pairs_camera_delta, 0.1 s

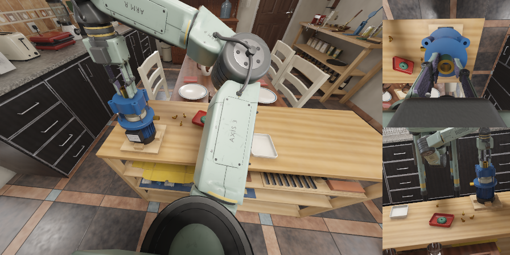R -222 -127 429, 0 68 73, -99 -8 7, 32. Base. Head 5 47. Camera 490, 0 -68 -73

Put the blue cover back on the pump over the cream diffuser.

position x=+0 y=-1 z=-2 grip=-32
